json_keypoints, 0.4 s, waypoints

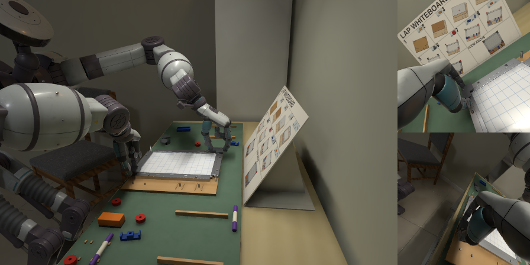R 566 -112 833, 4 1 -100, -2 100 1, 19, tips 22 31 153, 23 86 154, 9 55 79. L 840 81 833, 1 1 -100, -100 4 -1, 20, tips 22 -30 153, 23 -86 155, 9 -56 78. Base. Camera 933 -871 1242, -16 93 -34, 99 16 -4
{"right": {"points": [561.5, -113.7, 952.5, 566.3, -131.6, 832.3, 565.7, -92.3, 832.9], "thumb": [21.5, 30.8, 152.9], "index": [22.6, 85.6, 154.4], "middle": [8.6, 55.4, 78.8]}, "left": {"points": [838.3, 80.3, 953.1, 819.6, 81.7, 832.9, 860.0, 80.1, 833.4], "thumb": [22.4, -30.3, 153.2], "index": [22.7, -86.1, 155.2], "middle": [8.7, -56.1, 78.3]}, "base": [0.0, 0.0, 0.000]}

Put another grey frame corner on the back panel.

{"right": {"points": [561.7, -113.2, 950.5, 566.3, -123.9, 830.4, 565.9, -100.1, 830.7], "thumb": [22.4, 40.7, 151.0], "index": [24.4, 76.2, 152.6], "middle": [8.6, 55.4, 78.7]}, "left": {"points": [838.4, 80.3, 951.3, 815.7, 82.1, 831.0, 864.3, 80.2, 831.6], "thumb": [22.4, -23.3, 153.2], "index": [21.8, -92.2, 154.2], "middle": [8.7, -55.1, 82.3]}}
